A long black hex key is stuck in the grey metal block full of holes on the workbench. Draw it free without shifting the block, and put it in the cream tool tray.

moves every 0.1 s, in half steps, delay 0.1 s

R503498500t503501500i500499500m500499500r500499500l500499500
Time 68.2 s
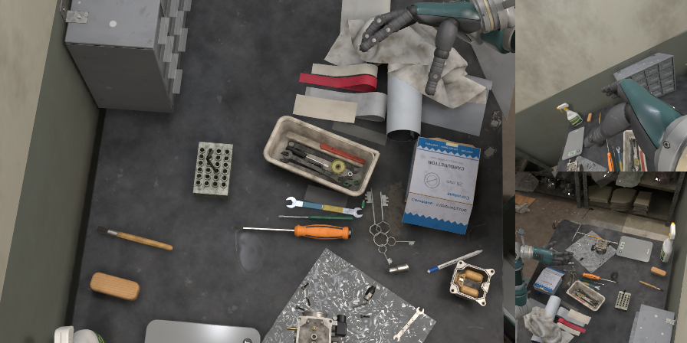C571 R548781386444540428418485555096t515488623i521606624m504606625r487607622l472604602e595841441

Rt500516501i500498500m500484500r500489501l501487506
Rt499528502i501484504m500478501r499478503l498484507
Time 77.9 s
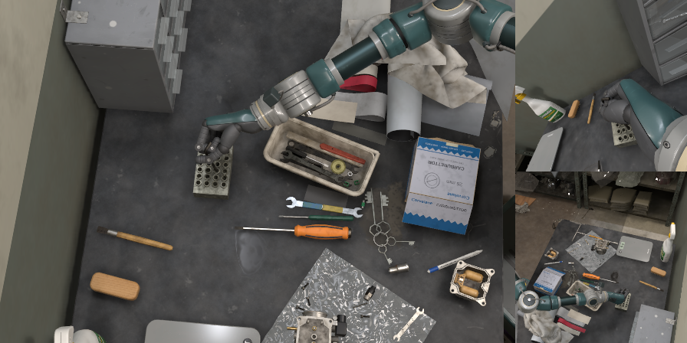C571 R468867377459535415411505545000t516565610i522546563m505541564r490538558l479538554e584830437

R509492495m501499500
hold
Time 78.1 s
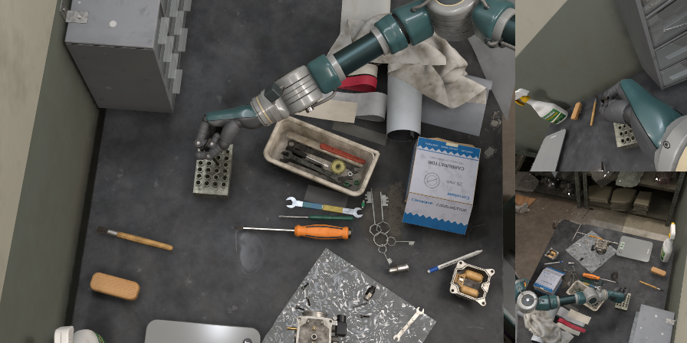C571 R468863377459535416411504545000t516566610i522546563m505541564r490538558l479538554e585829438

R506500499
hold
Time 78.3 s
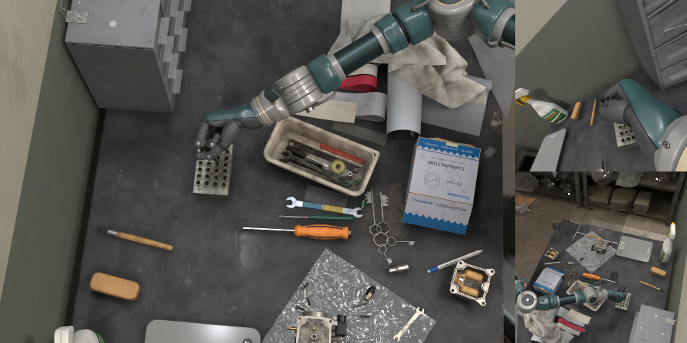C571 R468863377459535416411505545000t516566610i522546563m506540564r490538558l479538554e584829438

hold
hold
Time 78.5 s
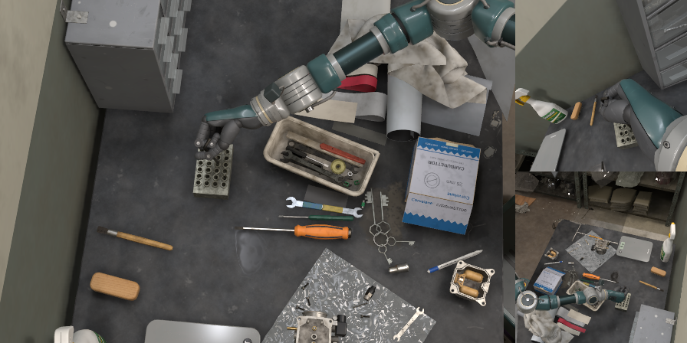C571 R468863377459535416411505545000t516566610i522546563m506540564r490538558l479538554e584828438

R512494497501504496500
R518488499502508491500
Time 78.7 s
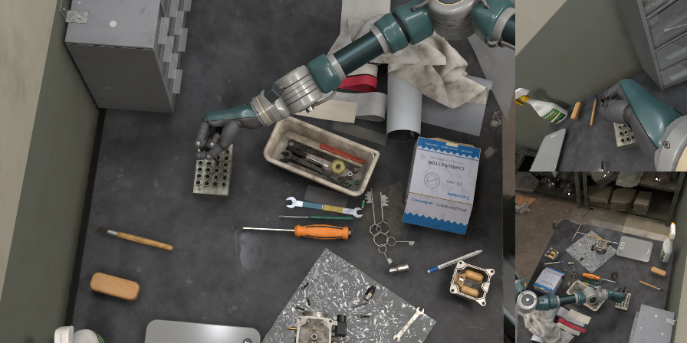C571 R468863377459536416411505545000t516566610i522546563m506540564r490538558l479538554e584828438

R532482505503514484500
R541480510503520477500
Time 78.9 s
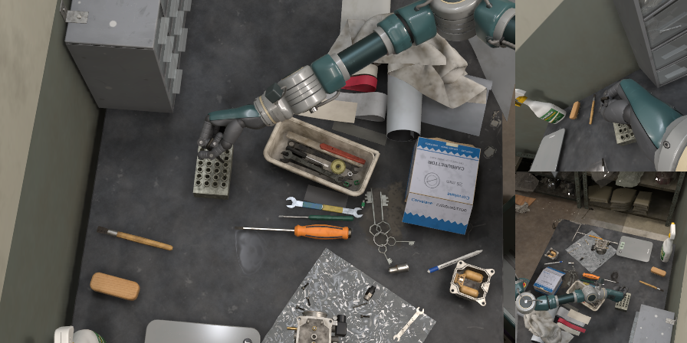C571 R470862377458538418413509548000t516566610i522546563m506540564r490538558l479538554e586830439

R548482513503524474500
R551488513503524471500
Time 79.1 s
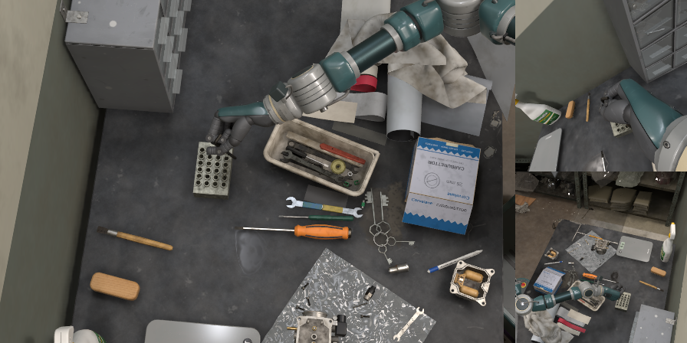C571 R475860378455543422418516556000t516566610i522546563m506540564r490538558l479538554e589831441

R554496513504524470500
R552502511504524470500
